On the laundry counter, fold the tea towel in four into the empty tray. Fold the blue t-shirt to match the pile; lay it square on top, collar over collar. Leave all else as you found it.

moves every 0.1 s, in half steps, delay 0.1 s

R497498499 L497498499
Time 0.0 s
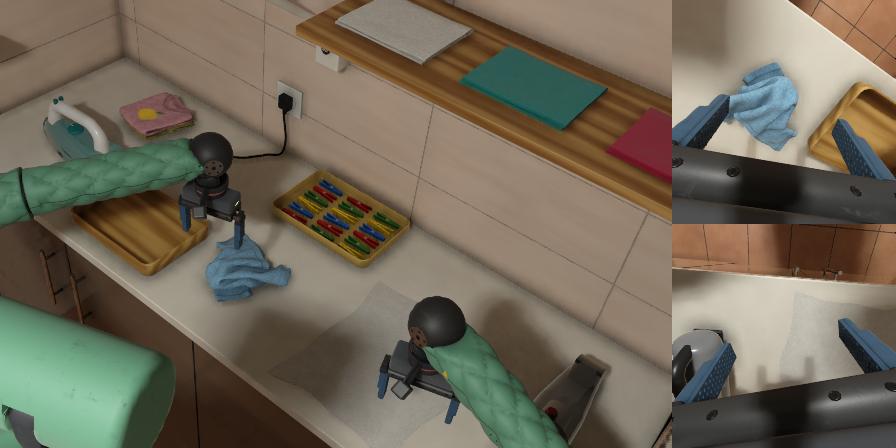C543 R555787443500600500407500537110e625769345 L457793546500600500407500537110e339751502

B502503498
B506510493
B511520486
B516529480
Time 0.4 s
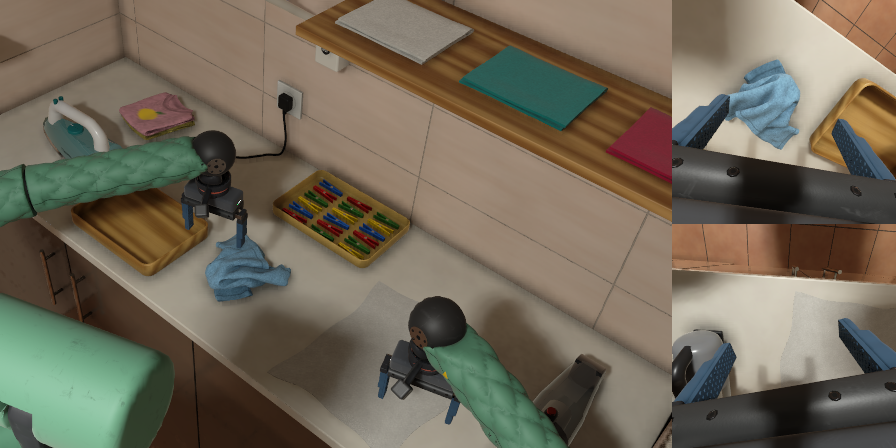C543 R555787443500600500408500539110e622769345 L459793549499600500408499539110e339752508

R493496504 B522537475
B526543471
L499496498 B529549467
B531552464
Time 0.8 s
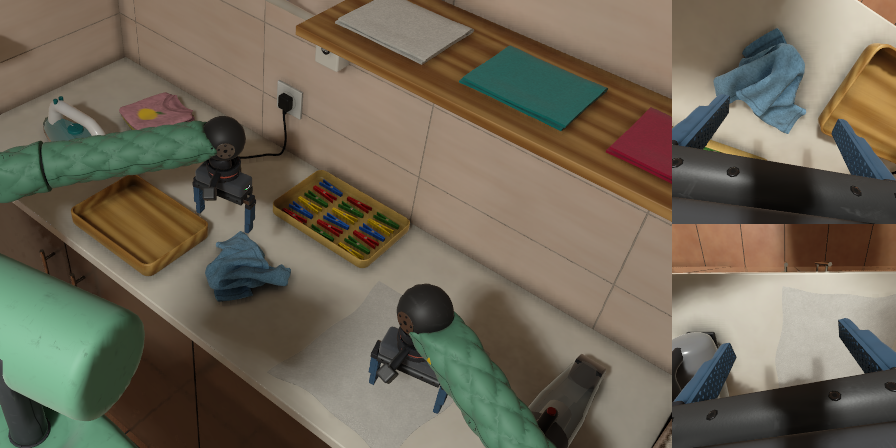C543 R550787451500600500412500547110e609769346 L464794565500600500412500547110e342752533

B532554463
B530551465
B530550466
B527545469
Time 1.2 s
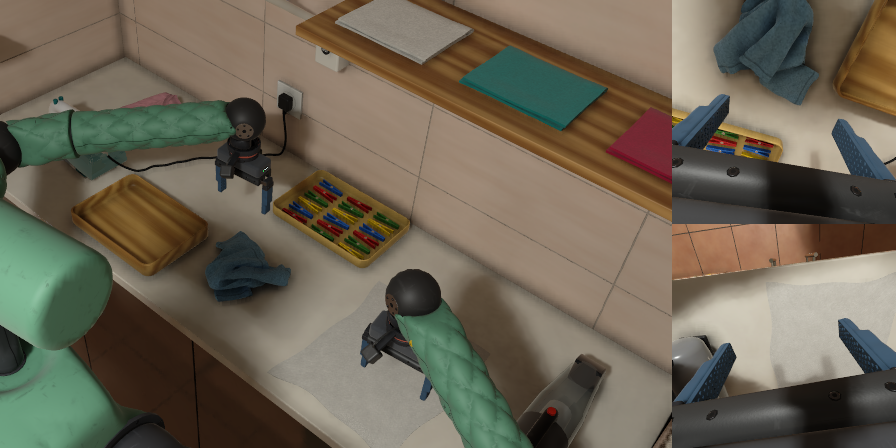C543 R546787459500600500417500556110e594769347 L473793581500600500417500556110e348751563

B523539473
B518531479
B512521486
B506511492
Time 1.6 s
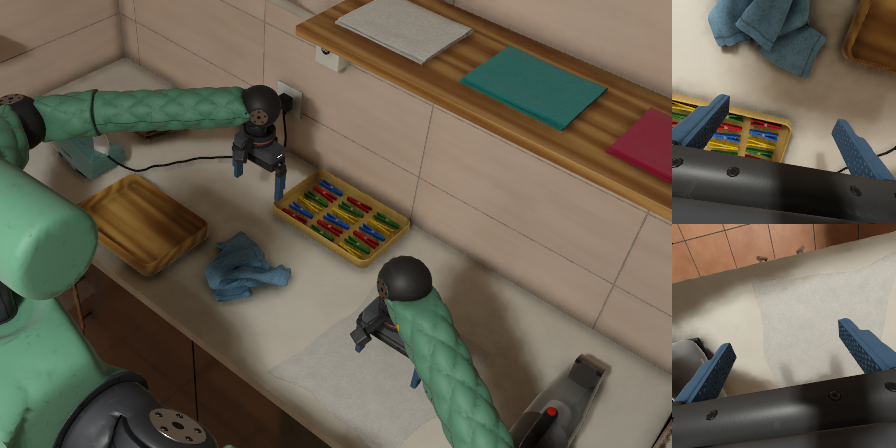C543 R544787464500600500421500562110e584769349 L479794592500600500421500562110e354751581

hold
hold
R499498498
hold
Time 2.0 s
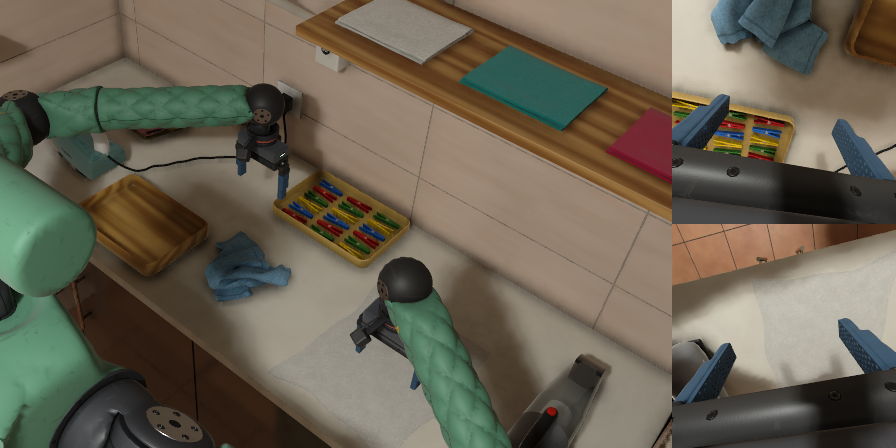C543 R545787463500600500422500562110e584769349 L480793590500600500422500562110e354751582

hold
L496500502
hold
hold
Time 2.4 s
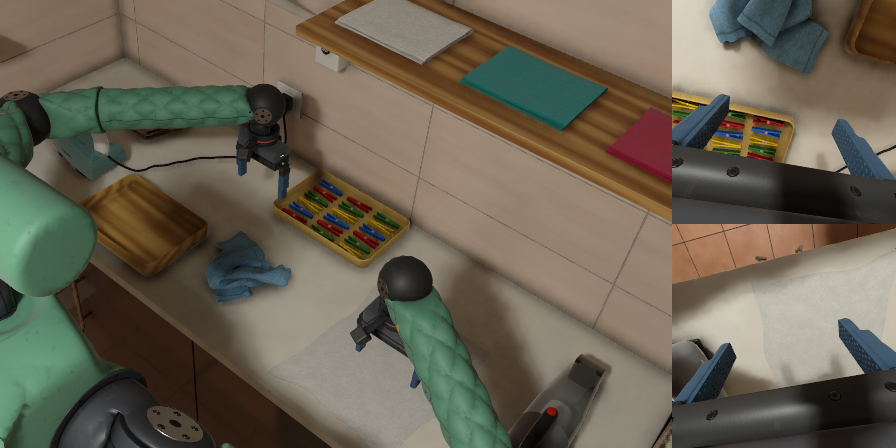C543 R544787464500600500422500562110e584769350 L480794591500600500422500562110e354751582

R499498498500502500460e502500508 L499496494500502500460
R503500501500504500460e505488509 L502498492500504500460
R505502502500508500460e506486506 L508498489500508500460
R507504505500512500460e506488506 L511498483500512500460
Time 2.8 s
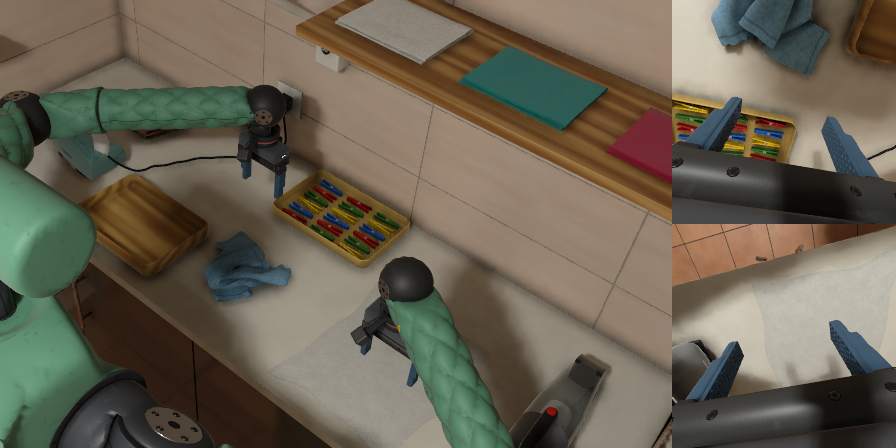C543 R545788464500600500424500565071e584766349 L481793590500600500424500565068e355752582

R511506508500516500469e506484503 L516498475500516500472
R515508508500520500500e506478503 L520500469500520500500
R520510507502524499500e503490505 L523500463500524500500
R523512508502528499500e500502509 L526502456499528498500
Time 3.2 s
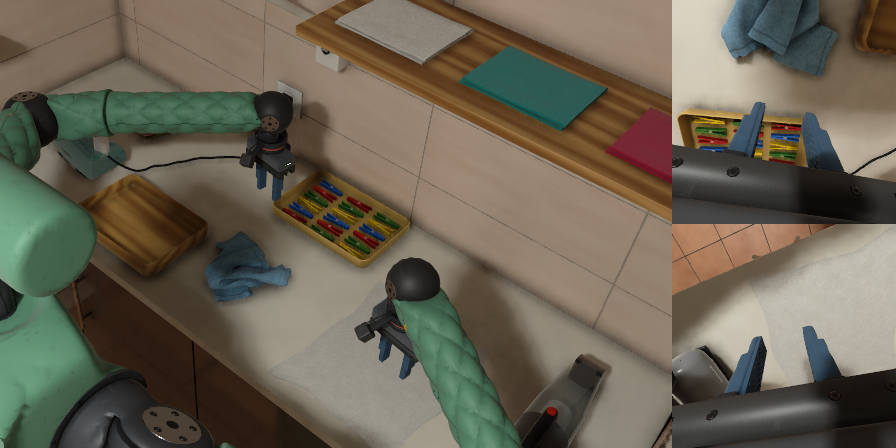C543 R549790466500600500434500575040e585762348 L486794583499600500434500575040e360752582

R524516510500532500500e499512512 L531504452499532498500
R525516512500534500500 L534504450500534500500
R525516512500534500500 L534506450500534500500
R527518513501536497500 L535508447500536500500
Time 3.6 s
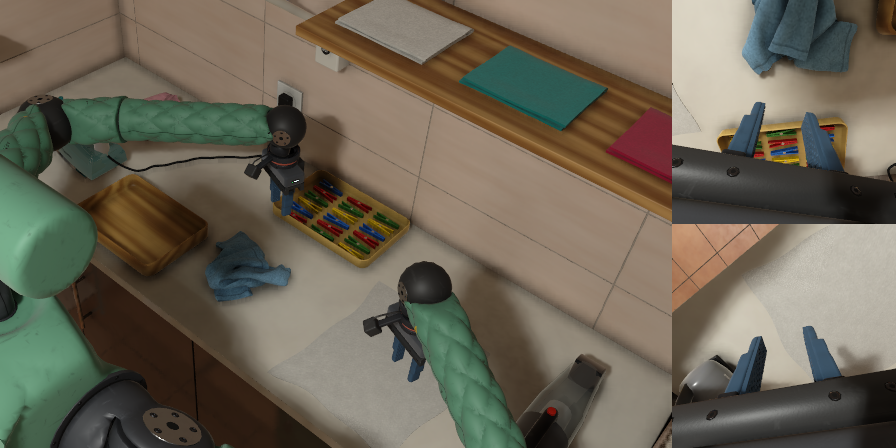C543 R556794468499600500455500590040e585763348 L494795572500600500455500590040e368753582

R525518512501534497500 L531510449500534500500
R522516511500534500500 L531508449499532498500
R523518513500534500500 L531510449499534498500e551506493
R525518512502534499500 L533510448500536500500
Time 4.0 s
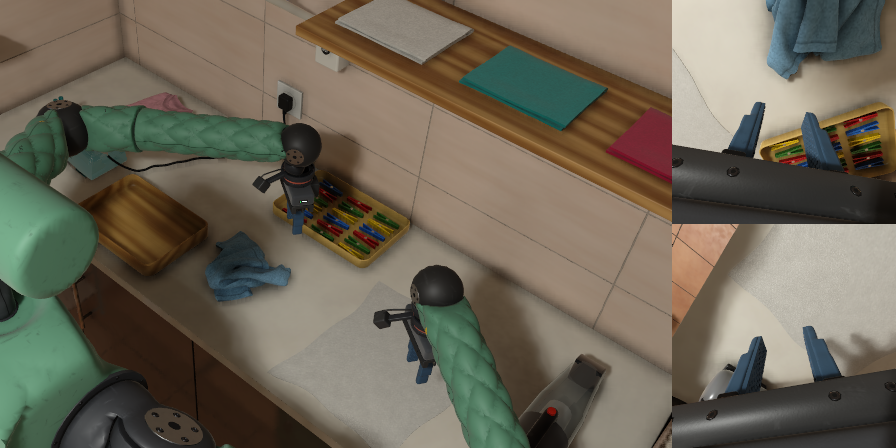C543 R562799471500600500481500598040e585765349 L502798561500600500480500598040e377755581

R525518512502534499500 L531510449500534500500
R523518513499534498500 L532512446499532498500
R523520513499534498500 L532514446499534498500
R520520512500534500500 L531514449500534500500
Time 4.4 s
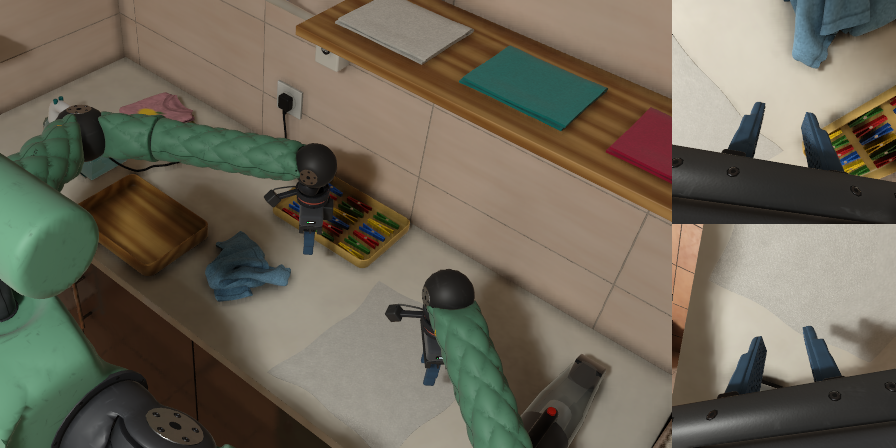C543 R568804474500600500507500600040e584768350 L510802550500600500507500600040e387756579

R520518512500534500500 L531516449502534499500
R522518511502532499500 L530520450501534497500e551508486
R522520511501534497500 L530524447499534498500
R522520511499534498500 L530524447500534500500
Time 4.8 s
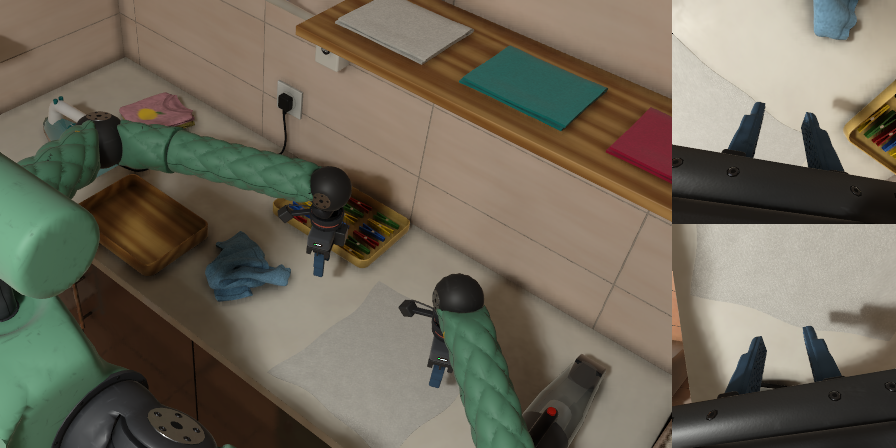C543 R573809476500600500533500594040e584771352 L517807538500600500533500595040e397758576

R519520510500532500500 L527526449500532500500
R516518509502530499500 L525524454500528500500
R514516509502526499500 L523524458500526500500
R511512508500522500500 L518520463499522498500
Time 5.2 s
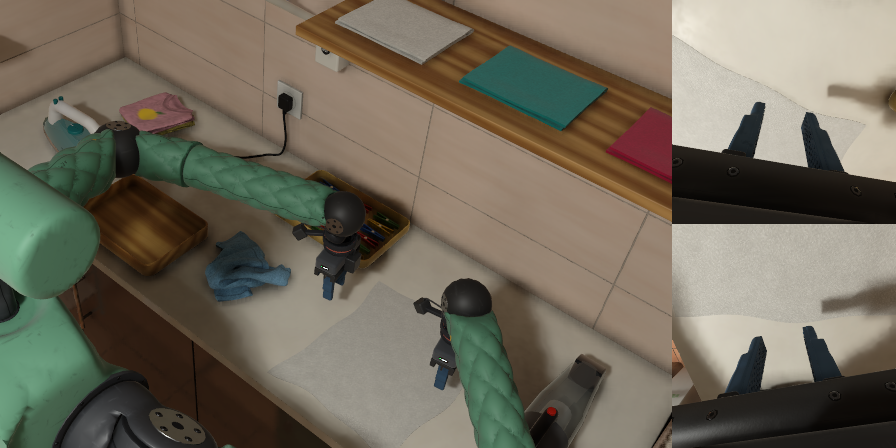C543 R578814479500600500553500585040e583773353 L524813528500600500553500585040e406761573

R507508505500516500500 L513514473499516498500
R505506504499512498500 L509510479500514500500
R504502503499510498500 L506508485500510500500
R501500502502506499500 L502504492
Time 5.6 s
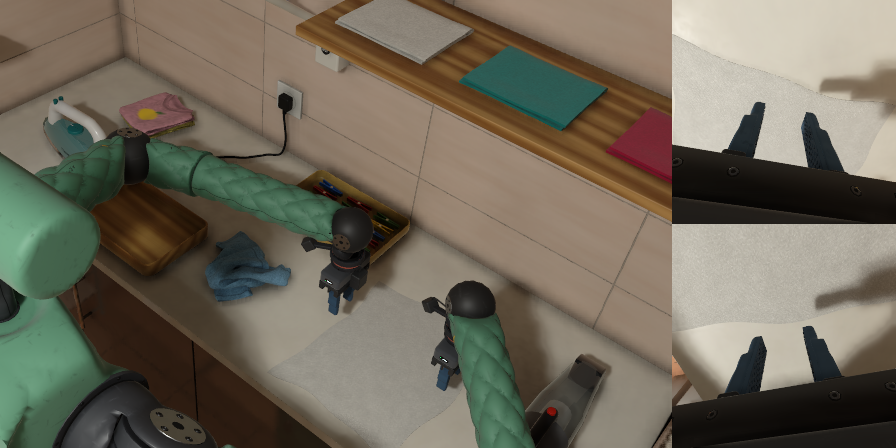C543 R580816480500600499562501578040e583775354 L527816523500600500562500578040e410763571

L500500496500502500500
R497498499500500500500
hold
hold
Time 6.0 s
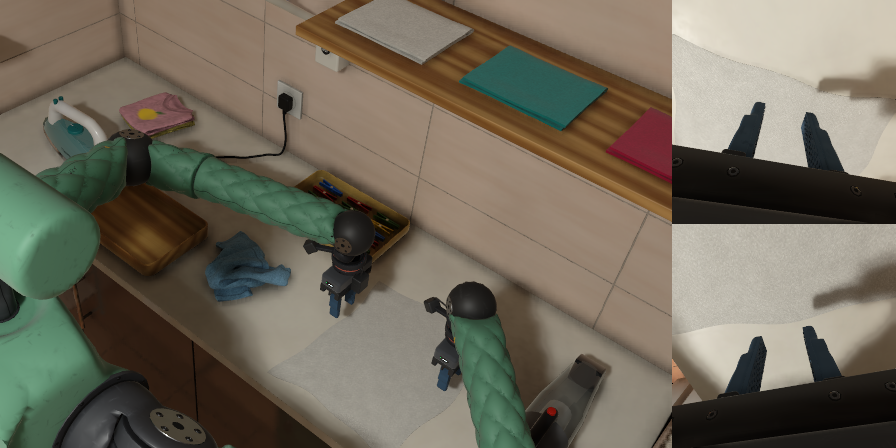C543 R580817480500600500563500578040e583775354 L527817523500600500563500578040e410763571

hold
hold
R496494500 L496496500
R494492501 L493494499
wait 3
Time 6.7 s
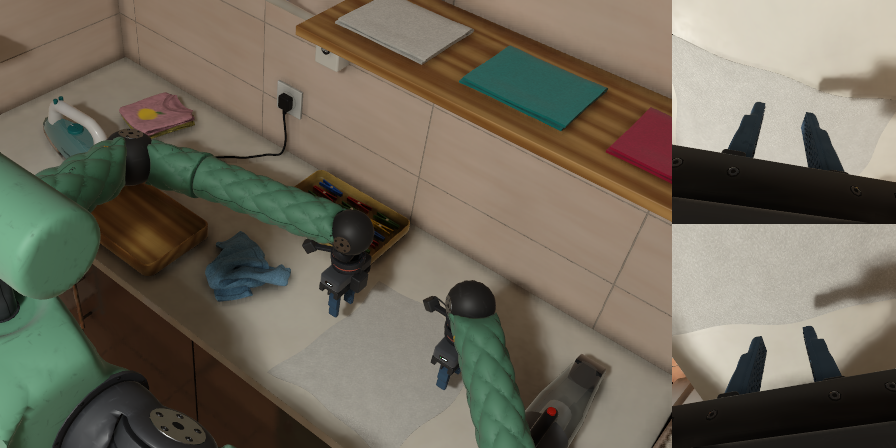C543 R579816480500600500563500578040e583775354 L527816523500600500563500578040e410763571

R497502499 L498502501
R496510497 L499510503
R496520497 L500520504
R497528499 L500528504e508510493
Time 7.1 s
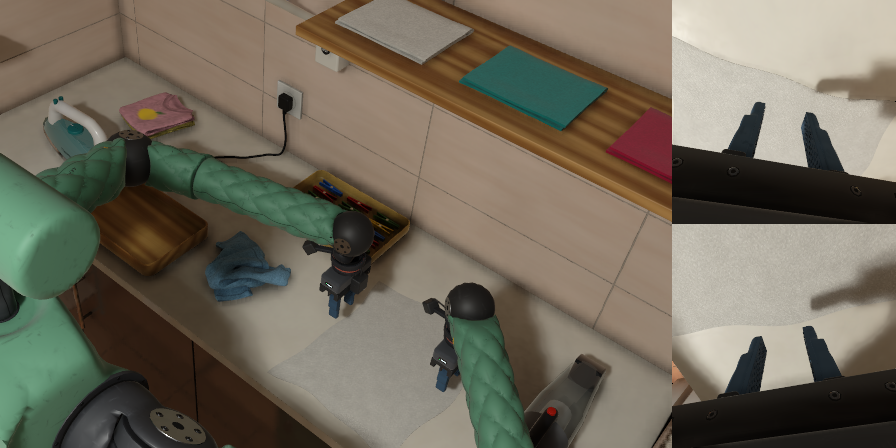C543 R579819480500600500563500578040e582775354 L527819523500600500563500578040e410764570

R497534499 L500534504
R497534499 L500534504501500497500
R497534499 L498536501
R496536497 L498536501
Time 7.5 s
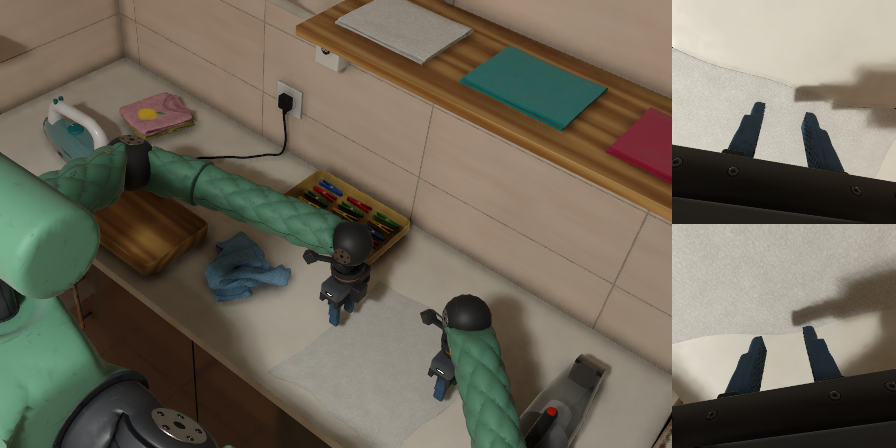C543 R579827480500600500563500578040e581778353 L528827524501600500563500578040e409767570

R496536497 L497536499
R497532499 L497534499
R498522501 L497522499
R497514499 L497514499
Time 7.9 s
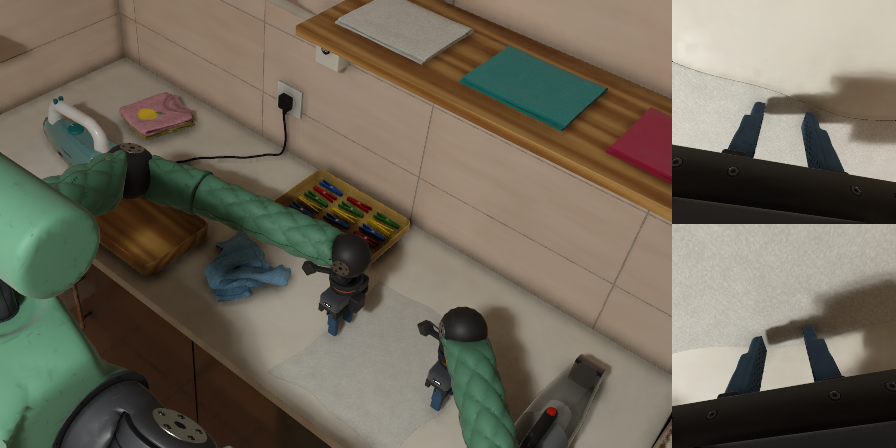C543 R579835480500600500563500578040e580780353 L528835524500600500563500578040e409771568

hold
R497498499
hold
hold
R497498499 L498500501
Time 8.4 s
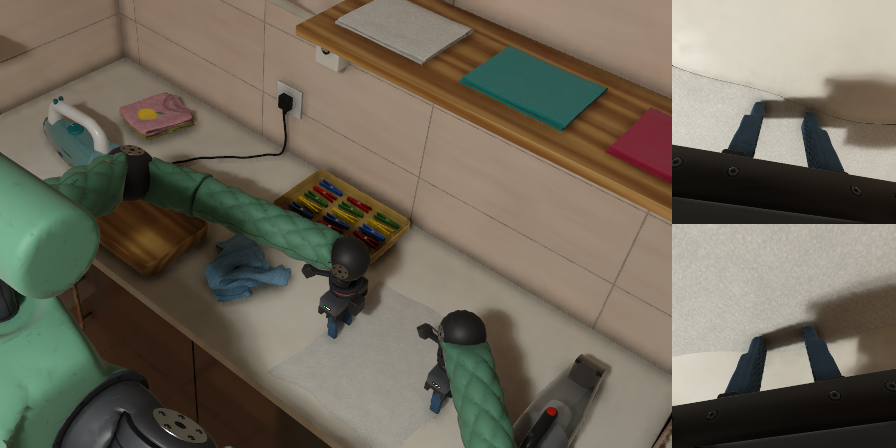C543 R579836480500600500563500578040e580781353 L528836524501600500563500578040e409771568

R497502499 L498504501
R497502499 L497504499
R497504499 L497504499
L497506499
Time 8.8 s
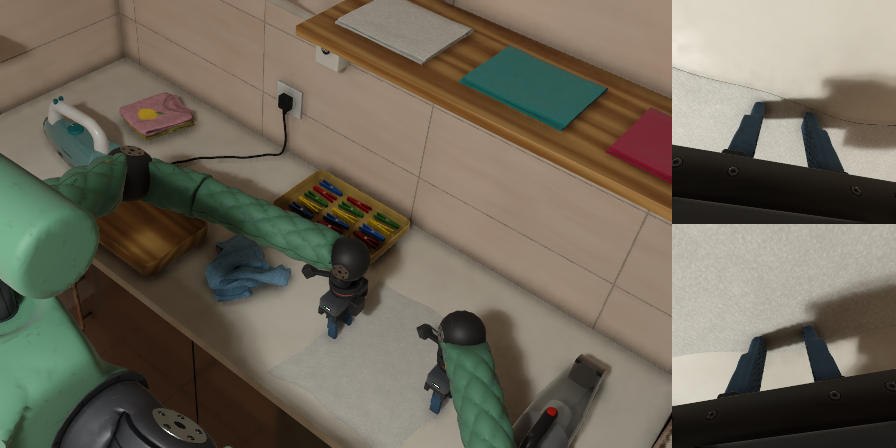C543 R579836480500600500563500578040e580781353 L528836524501600500563500578040e409772568

R497506499
hold
hold
R497504499500500500490 L497504499500500500490
R497502499 L497502499
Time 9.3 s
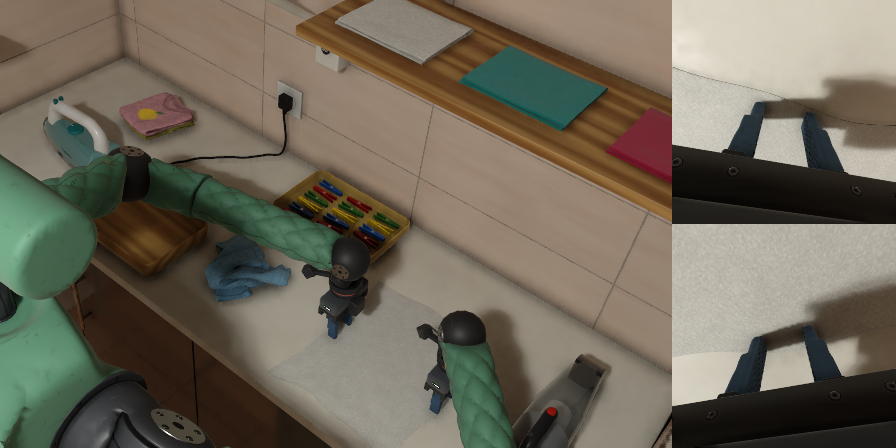C543 R579836480500600500563500578040e580781353 L528836524501600500563500578040e409772568

hold
R497502499499500498497 L496502500500500500497
hold
hold
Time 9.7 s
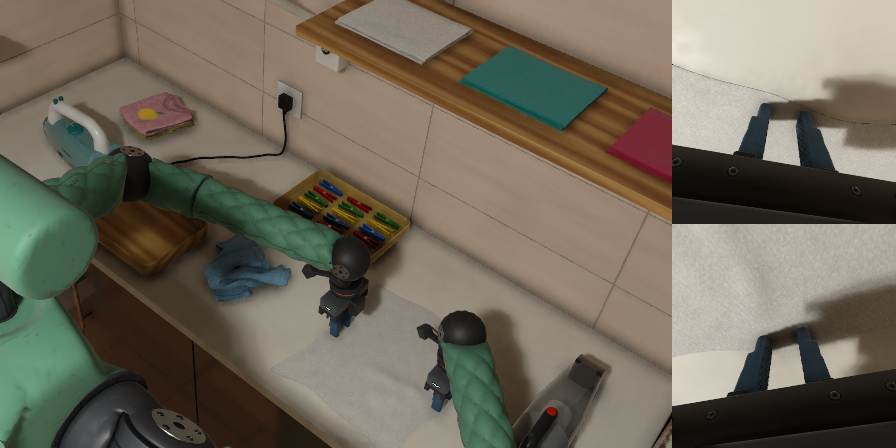C543 R579836480500600500563500578028e580781353 L528836524500600500563500578028e409772568

hold
hold
R497502499500500500490 L497502499500500500490
R497502499500500500490 L497502499500500500490
hold
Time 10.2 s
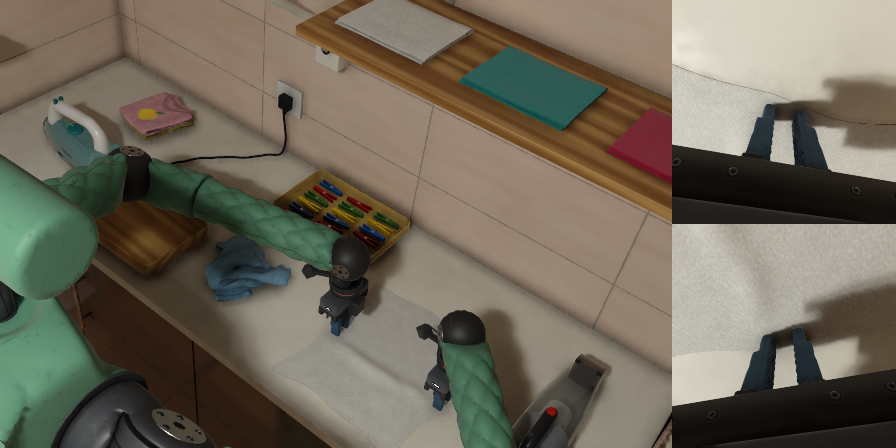C543 R579836480500600500563500578019e580781353 L528836524500600500563500578019e409772568

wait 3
R496502500500500500490 L497502499500500500491
R496502500500500500490 L496502500500500500491
R497502499500500500503
hold
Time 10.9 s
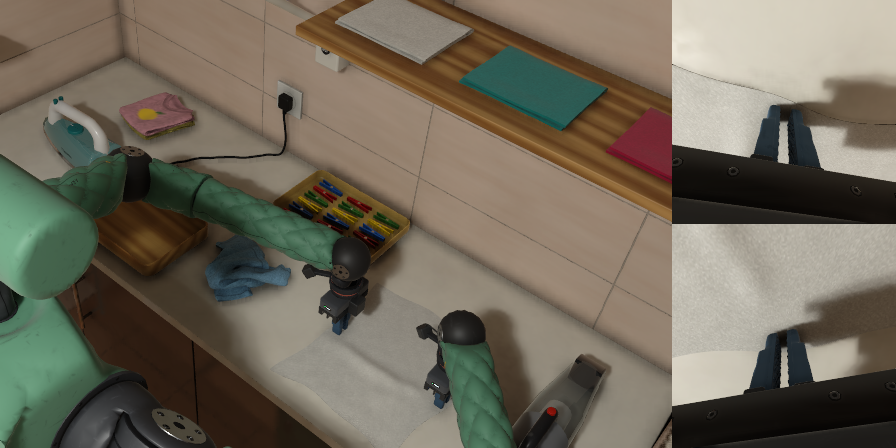C543 R579836480500600500563500578009e580781353 L528836524500600500563500578010e409772568

L497502499
hold
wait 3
R497502499500500500494 L496502500500500500495
R497502499500500500494 L497502499500500500495
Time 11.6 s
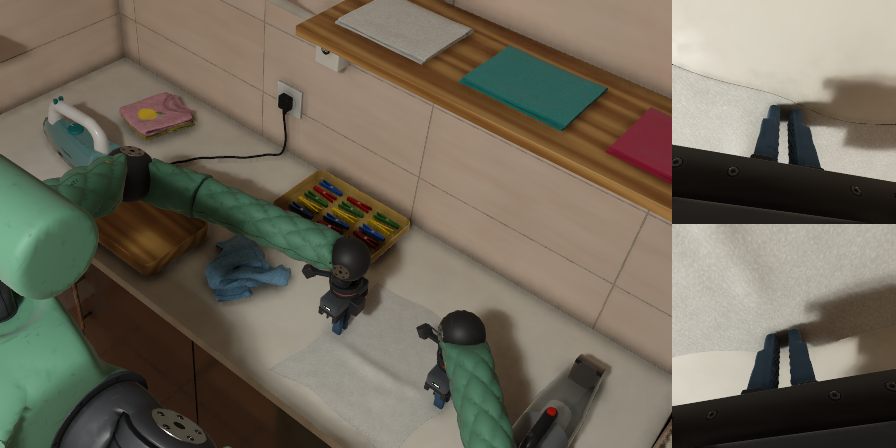C543 R579836480500600500563500578011e580781353 L528836524500600500563500578010e409772568

L497502499500500500495
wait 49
R497500499 L496500500
R497496499 L496494500
R497486499 L497486499
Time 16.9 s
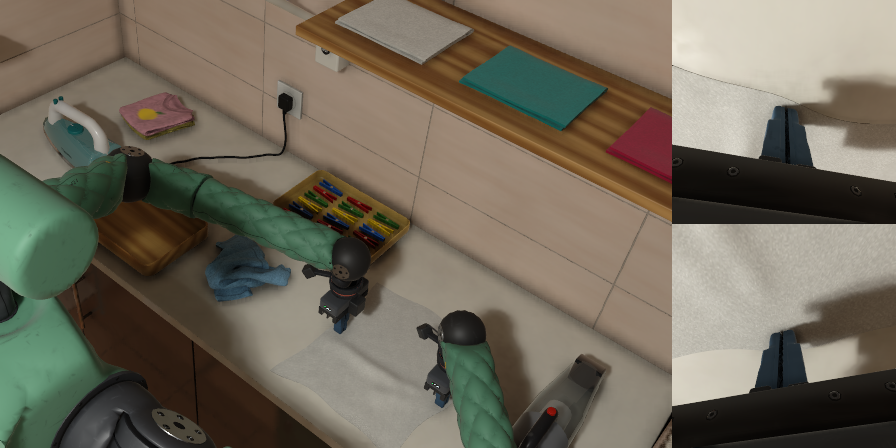C543 R579836480500600500563500578001e580781353 L528836524500600500563500578001e409772568

R497478499 L497478499
R496468497500500500495 L497470499
R495462498 L495462498
R497456499 L495456498e511478503
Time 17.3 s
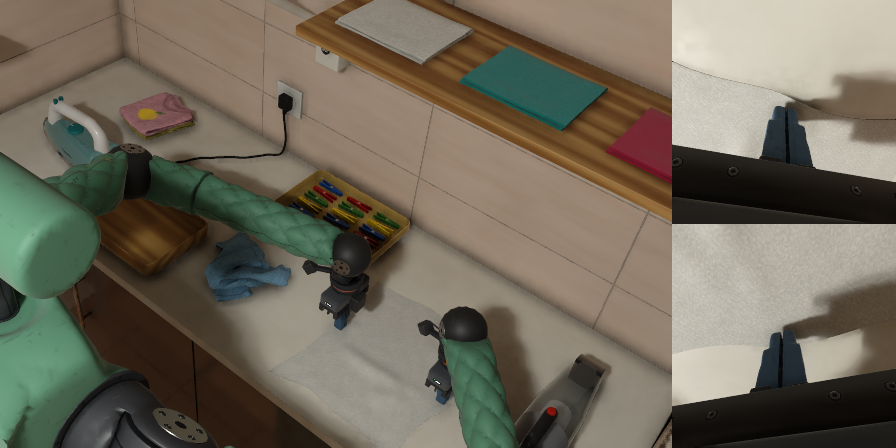C543 R579831480500600500563500578001e581779353 L528831524500600500563500578001e409769569

R498452501 L497454499
R498452501 L498452501
R497452499 L497452499
R497450499 L497450499
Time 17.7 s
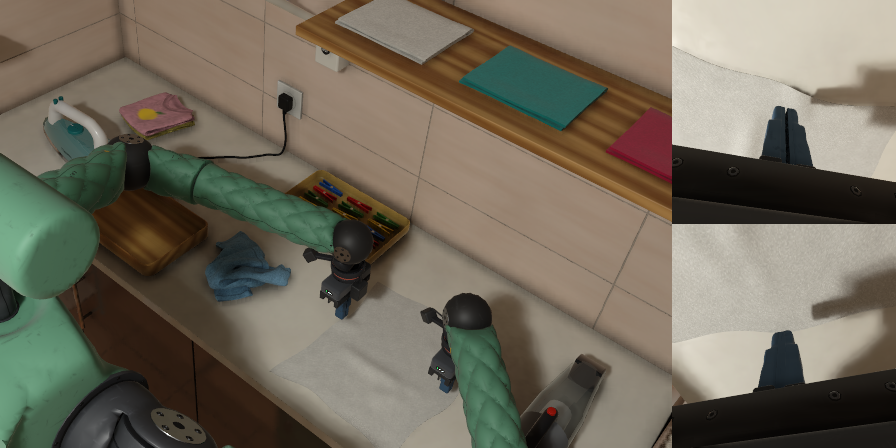C543 R579822480500600500563500578000e582776353 L528822524500600500563500578001e409764570

R497450499 L497450499
R497450499 L497452499
R498450501 L497452499
R497452499 L496452500
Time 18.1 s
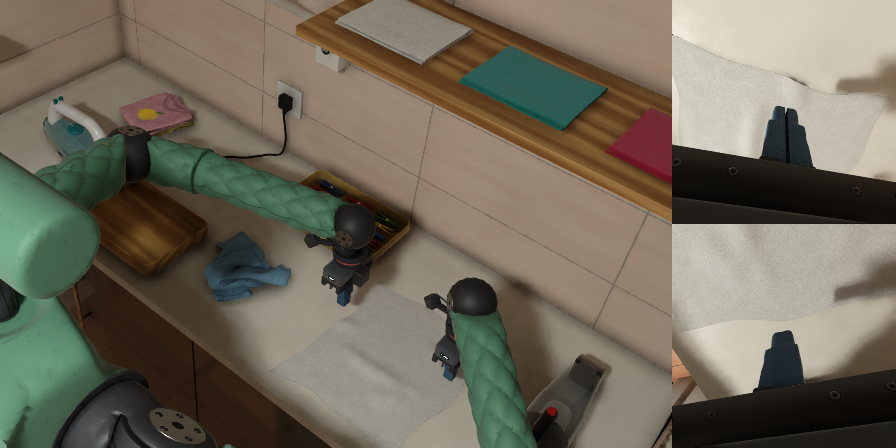C543 R579811480500600500563500578000e583772354 L528811524500600500563500578001e410759571

R497450499 L496450500
R498450501 L496452497
R498450501 L496450497e512476501
R497452499 L497450499e512474501
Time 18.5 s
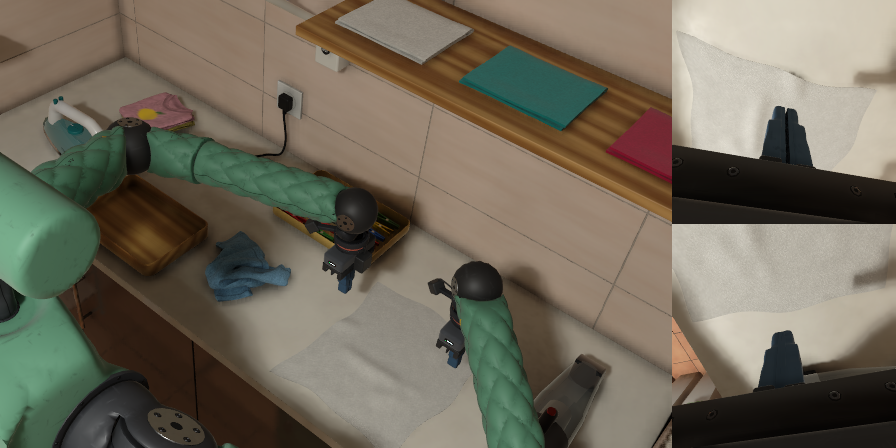C543 R580801480500600500563500578000e585769356 L527801524500600500563500578001e411754572

R497452499e509480516 L496452500
R497454499e512468514 L495456498
R498458501e509474513 L496460500
R498468501 L497468499
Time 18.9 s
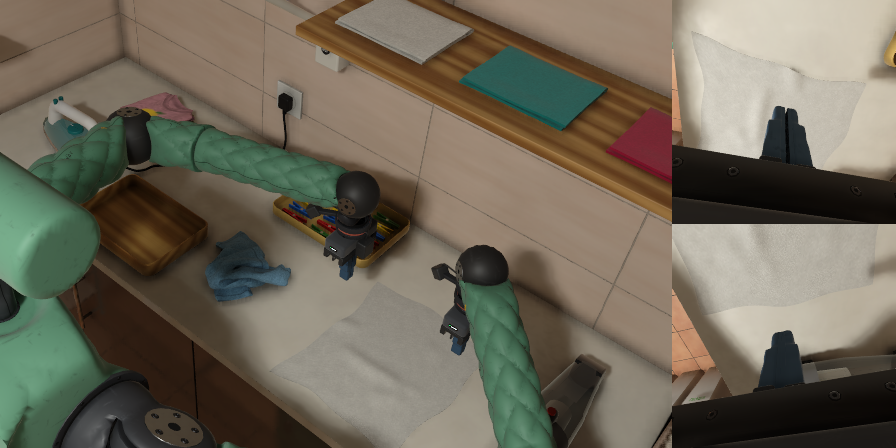C543 R580791480500600500563500578000e587762357 L527791524500600500563500578001e411749573

R497476499 L497476499
R497482499e504494512 L497484499
R496486500e505488509 L497486499
R496492500
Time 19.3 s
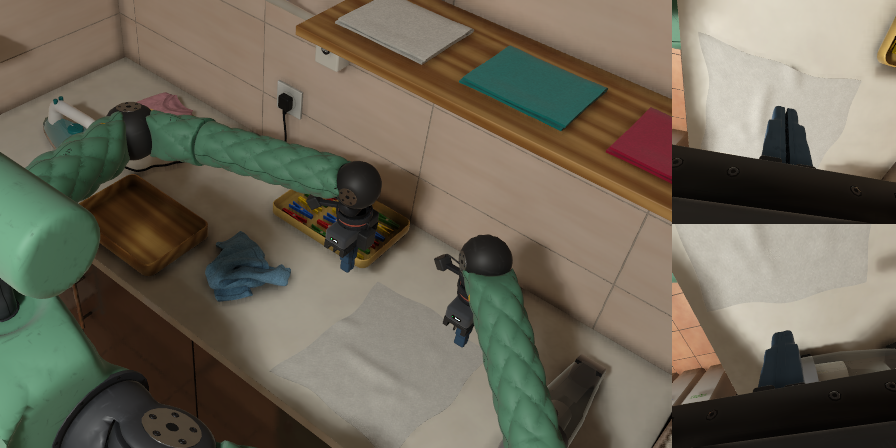C543 R580787480500600500563500578000e588760357 L527787524500600500563500578001e412747573

hold
hold
hold
R497502499500502500540 L497504499500500500540
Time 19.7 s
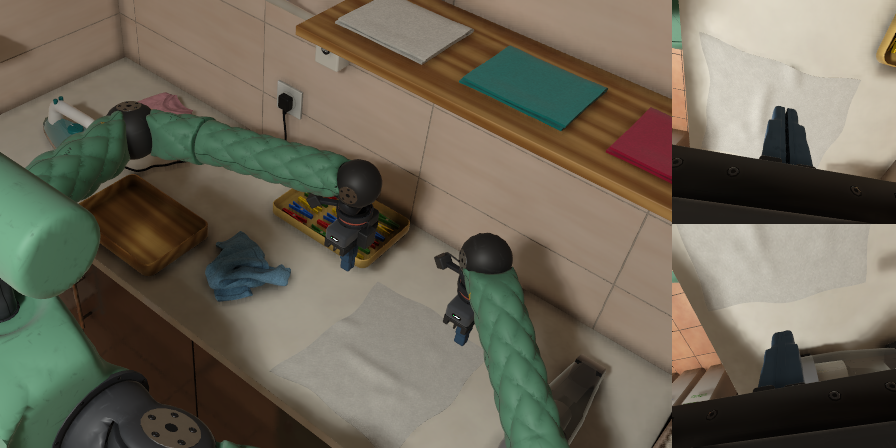C543 R580787480500600500563500578000e588759357 L527787524500600500563500578001e412747573

R496510500500500500540 L497512499500500500540
R494524501499500498540 L497524499500500500540
R494538501499500498540 L499538498500500500540
R494550501502500499540 L499552498499500498540
